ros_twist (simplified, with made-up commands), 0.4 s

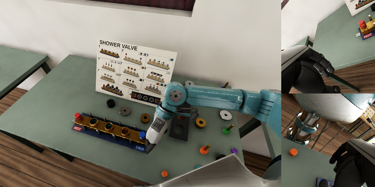R 270 -138 95, -2 -1 -100, -51 86 0, 26, tips 16 19 106, 17 75 107, 6 44 74. L 346 393 179, 0 0 -100, -99 15 0, 29, tips 15 -25 124, 24 -69 125, 7 -69 126. Base. Head -19 50. Camera 111 -24 621, 61 -20 -77, -32 -95 0

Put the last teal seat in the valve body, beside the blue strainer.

right_twist: {linear: {x: -0.152, y: -0.170, z: -0.038}, angular: {x: 0.01, y: -0.04, z: 0.48}}
right_gripper: {position: 0.026}
right_thumb: {thumb_x: 0.000, thumb_y: 0.000, thumb_z: 0.000}
right_index: {index_x: 0.000, index_y: 0.000, index_z: 0.000}
right_middle: {middle_x: 0.000, middle_y: 0.000, middle_z: 0.000}
left_twist: {linear: {x: 0.000, y: 0.000, z: 0.000}, angular: {x: 0.00, y: 0.00, z: 0.00}}
left_gripper: {position: 0.029}
left_thumb: {thumb_x: 0.000, thumb_y: 0.000, thumb_z: 0.000}
left_index: {index_x: 0.000, index_y: 0.000, index_z: 0.000}
left_middle: {middle_x: 0.000, middle_y: 0.000, middle_z: 0.000}
cmd_vel: {linear: {x: 0.000, y: 0.000}, angular: {z: 0.000}}
head: {pan: 0.00, tilt: 0.00}
